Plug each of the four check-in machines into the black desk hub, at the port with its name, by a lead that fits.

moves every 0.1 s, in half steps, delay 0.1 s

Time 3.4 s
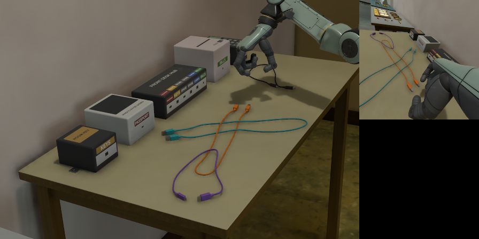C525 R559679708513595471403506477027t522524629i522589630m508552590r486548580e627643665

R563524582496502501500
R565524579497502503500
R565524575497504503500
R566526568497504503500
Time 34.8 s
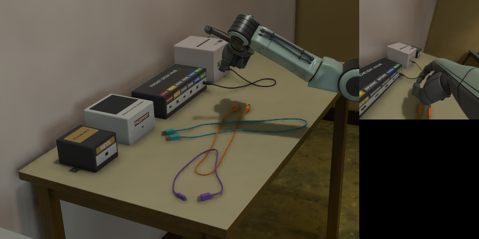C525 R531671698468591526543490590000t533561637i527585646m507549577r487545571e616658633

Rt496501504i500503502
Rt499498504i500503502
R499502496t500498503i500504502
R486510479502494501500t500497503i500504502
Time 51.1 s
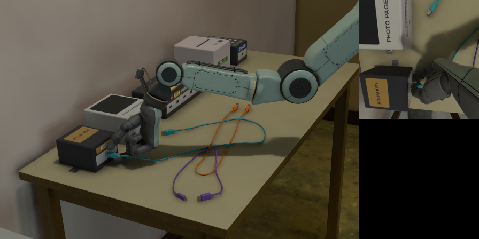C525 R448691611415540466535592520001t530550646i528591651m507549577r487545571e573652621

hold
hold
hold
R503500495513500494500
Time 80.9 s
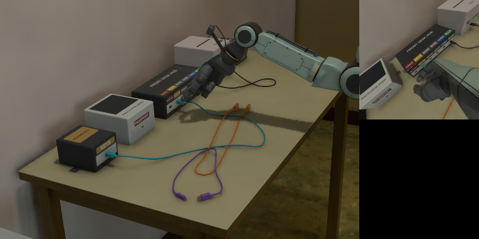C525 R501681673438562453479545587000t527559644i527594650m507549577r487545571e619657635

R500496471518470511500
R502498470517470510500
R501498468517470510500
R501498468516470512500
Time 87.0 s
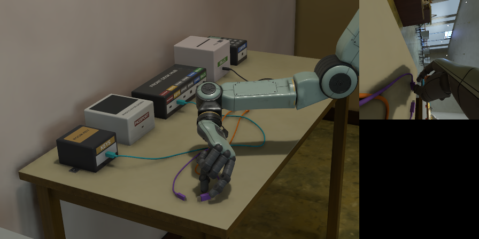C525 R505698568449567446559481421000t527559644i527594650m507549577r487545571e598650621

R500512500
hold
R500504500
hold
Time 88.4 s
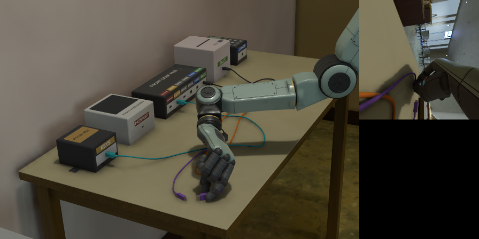C525 R505700568449567446558481421000t529561643i527582652m507549577r487545571e598650621

hold
hold
R494476508504500501500
R489452520508502500500
R481448543518506499500
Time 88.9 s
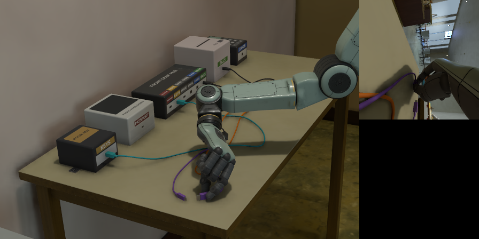C525 R505698569449568447558482421000t529560644i528582652m507549577r487545571e598650622

R475460564527508500500
R470472575531512499500
R471486579533514499500
R475490580535516498500
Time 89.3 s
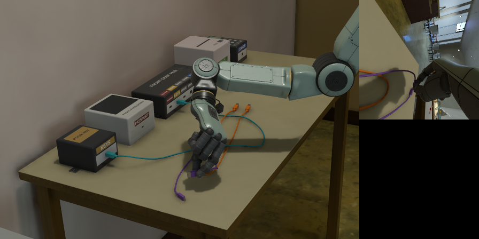C525 R500689583447576463553496415000t529560644i528582652m507549577r487545571e596649624

R479490579534516496500
R481490578532516497500
R485492577532516497500
R488492574535516498500
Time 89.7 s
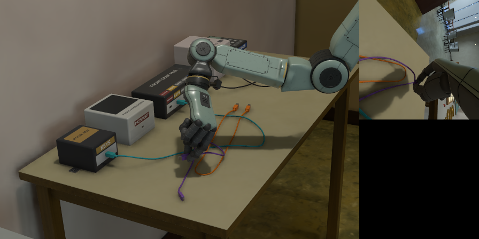C525 R495687602446583490543517411000t529560644i528582652m507549577r487545571e594647626

R492492571535516498500
R493492569535516498500
R490492567534514496500
R488492566532514497500
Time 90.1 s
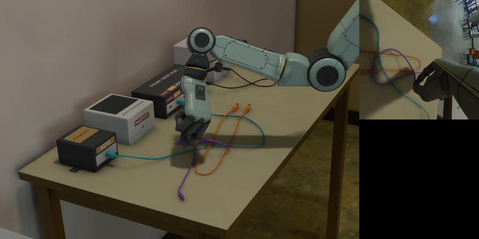C525 R493686620448583518533539414000t529560644i528582652m507549577r487545571e592646626

R488492566533516499500
R488492566535516500500
R487494564535514498500
R492498565533514499500
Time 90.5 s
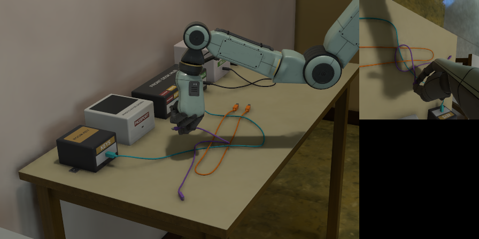C525 R491683636453576544524559423000t529560644i528582652m507549577r487545571e589644626

R494500566534516501500
R499504569535516500500
R506506569535516498500
R512512571533516499500
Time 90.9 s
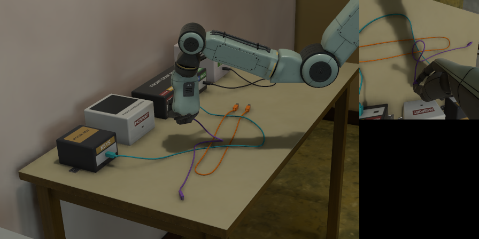C525 R490683652460562567516577438000t529560644i528582652m507549577r487545571e587643625

R515518573533514499500
R517526574533514499500
R513528573533512499500
R502530564527508499500
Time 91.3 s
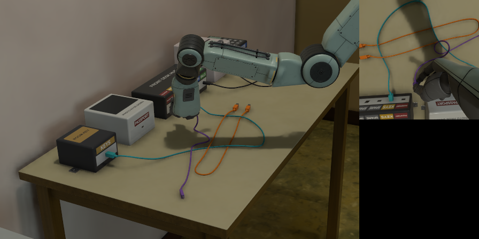C525 R495686672471541586511591460000t529560644i528582652m507549577r487545571e588643626

R492530550518504499500
R485526534511502501500
R483522521504500501500
R490512509
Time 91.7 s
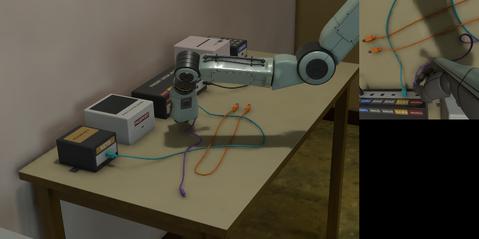C525 R493691683475530592510595471000t529560644i528582652m507549577r487545571e584640628

hold
hold
hold
hold
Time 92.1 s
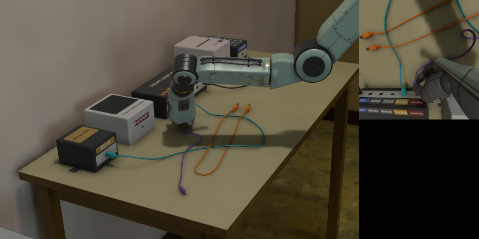C525 R492692683475530592510595472000t529560644i528582652m507549577r487545571e584640628

R494502502498498494500
R488500503495498489500
R487498504494498487500
R488500503495498489500
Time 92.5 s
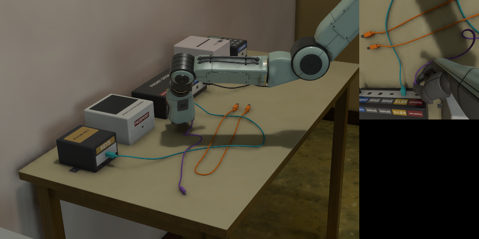C525 R490692684475533591515594469000t529560644i528582652m507549577r487545571e579636629

R493500504
R495498504498500499500
R495500504
R493500504
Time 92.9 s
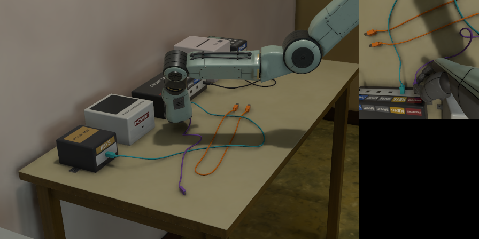C525 R489692684476536590519593467000t529560644i528582652m507549577r487545571e576634630

R493500504
R491500505
hold
hold
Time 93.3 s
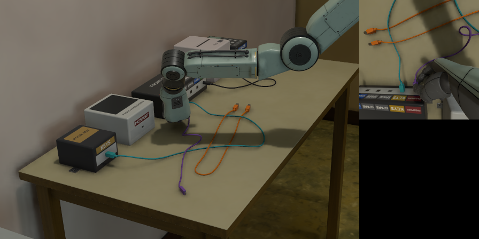C525 R488692685476537590519593467000t530561643i528582652m507549577r487545571e575632631

hold
R495498506
R493498506
R494498508495500504500
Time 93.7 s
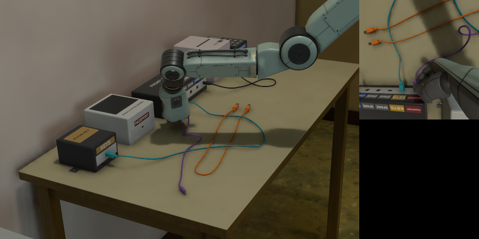C525 R487692685476537590519592467000t530561643i528582652m507549577r487545571e574632631

R492498509492500507500
R492500507504500499500
R489502505518498491500
R489500505511498495500
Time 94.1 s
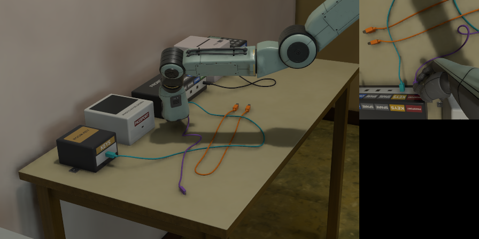C525 R487692686477535591521593470000t531562643i528583652m507549577r487545571e572629631

R492498507495500506500
R496496507
R500496506
hold
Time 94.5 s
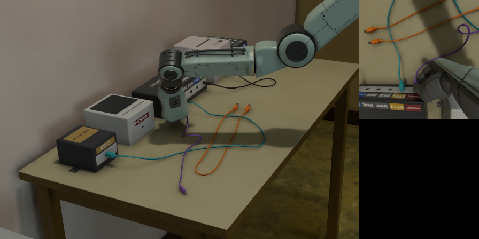C525 R487692686477537590519592467000t530562643i528583652m507549577r487545571e573631631

hold
hold
hold
R499498504
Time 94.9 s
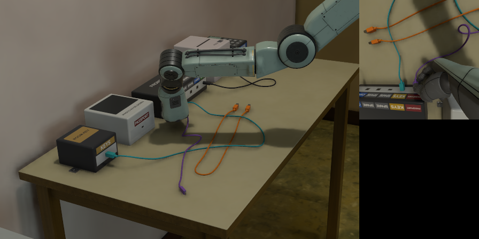C525 R487692686477537590519593467000t530562643i528583652m507549577r487545571e573631631

R499498502
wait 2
R499500502
R501500502
hold
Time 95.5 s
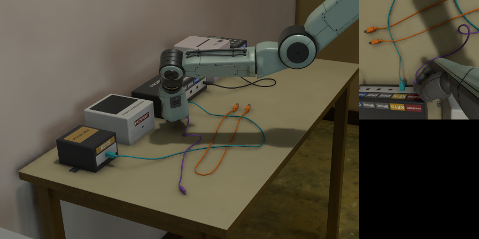C525 R487692686477536590519593467000t530561643i528583652m507549577r487545571e574631631

hold
Rt499485506i500506500
Rt498472509i500510500
Rt497462509i500511500
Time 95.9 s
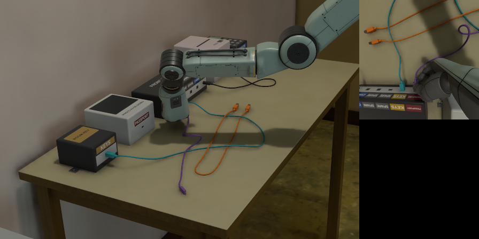C525 R487692686477536590519593468000t530560644i528583652m507549577r487545571e574631631

R500500500t498486503i500506499
Rt494495501i500498500
Rt492505498i500496500
Rt490510496i500496500
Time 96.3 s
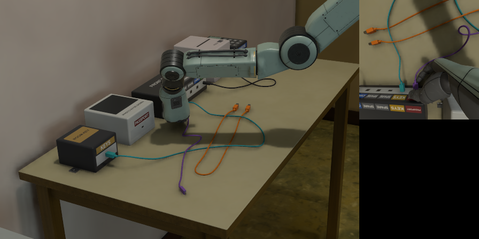C525 R488692685477536590519593468012t531540651i528592651m507549577r487545571e574632631

Rt488512496
Rt491515494
Rt497515493i500499500
Rt504510495
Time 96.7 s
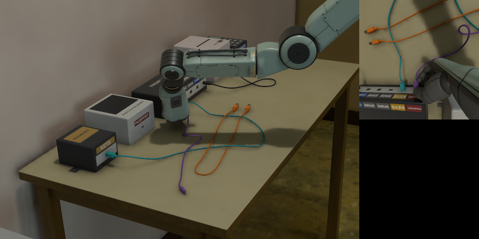C525 R487692686477536590519593468000t520556645i528588651m507549577r487545571e574631631

Rt509497502
R502500499t514487506
Rt514478508
Rt504487505i500501500
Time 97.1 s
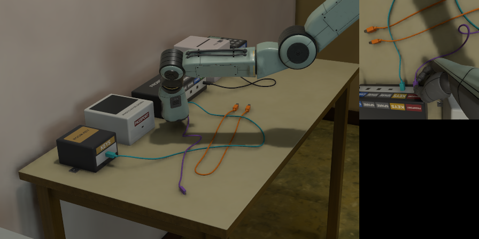C525 R487692686477536590519593468000t529556645i528588651m507549577r487545571e574631631

R502500499496500501500t495497501i500501499
R504498501486500510500t491505499i499502499
R509496504478502517500
R512496505475502520500t497503499
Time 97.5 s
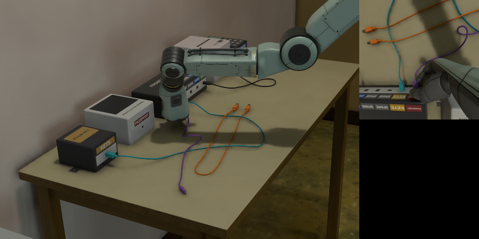C525 R488692686475541588514591461004t528546649i527589650m507549577r487545571e579636633

R512498505475502520500
R514500504475502520500t499501500
R512498505475502520500t499500500
R512498505475502520500
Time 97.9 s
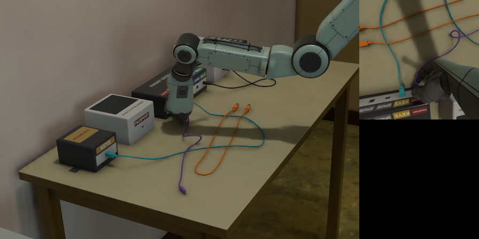C525 R490692686469553579500583444002t526548649i527590650m507549577r487545571e587642637

R511500503475502520500
R511502503475502520500
R509502504476502517500
R507502504486502510500
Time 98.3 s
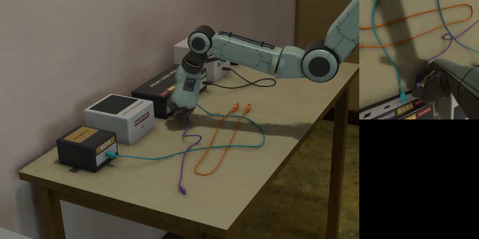C525 R492692686461562568487569429002t526548649i527590650m507549577r487545571e595646640

hold
hold
Rt498505498
Rt502514494i500490500
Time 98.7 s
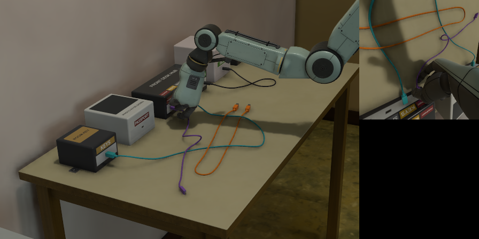C525 R493693686459564566484566426002t526548648i527590650m507549577r487545571e596646640

hold
Rt504511495i501490500
Rt504512494i500493499
Rt503513493i500494499
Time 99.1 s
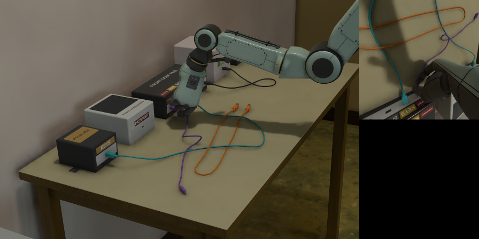C525 R493693686460564566484566426000t528559644i527582651m507549577r487545571e596646640

Rt501514493i499492499
Rt499513493i499488498
R499500498t498512494i499487497
Rt499511494i500486497
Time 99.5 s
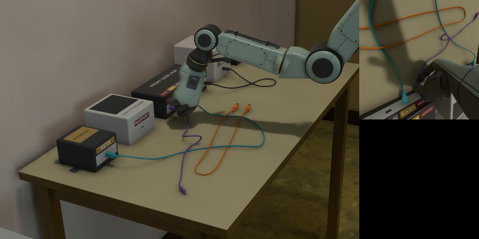C525 R493693687460564566484566426000t529562643i527581651m507549577r487545571e596646640

Rt500509496
Rt500507497
hold
R498498501498498501500
